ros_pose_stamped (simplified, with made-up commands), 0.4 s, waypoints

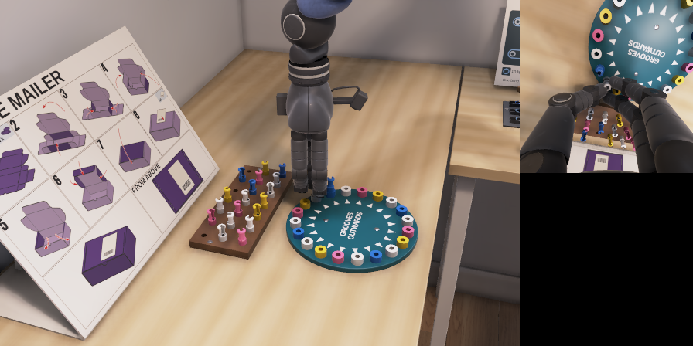R 693 -188 43, -2 2 -100, -24 97 3, 0, tips 0 -10 176, 15 13 178, -15 4 176. Base. Camera 477 541 538, 33 -78 -53, -93 -36 -5
pose: {position: {x: 0.6929, y: -0.1882, z: 0.0434}, orientation: {x: 0.123, y: -0.992, z: -0.012, w: 0.010}}
gripper: {position: 0.0000}
thumb: {thumb_x: 0.0000, thumb_y: -0.0096, thumb_z: 0.1763}
index: {index_x: 0.0152, index_y: 0.0130, index_z: 0.1784}
middle: {middle_x: -0.0152, middle_y: 0.0040, middle_z: 0.1759}
base: {forward: 0.0000, left: 0.0000, turn_left: 0.000}

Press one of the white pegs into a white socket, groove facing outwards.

pose: {position: {x: 0.6928, y: -0.1883, z: 0.0430}, orientation: {x: 0.123, y: -0.992, z: -0.012, w: 0.010}}
gripper: {position: 0.0224}
thumb: {thumb_x: 0.0000, thumb_y: -0.0243, thumb_z: 0.1760}
index: {index_x: 0.0152, index_y: 0.0211, index_z: 0.1778}
middle: {middle_x: -0.0152, middle_y: 0.0192, middle_z: 0.1776}
base: {forward: -0.0001, left: 0.0000, turn_left: 0.000}
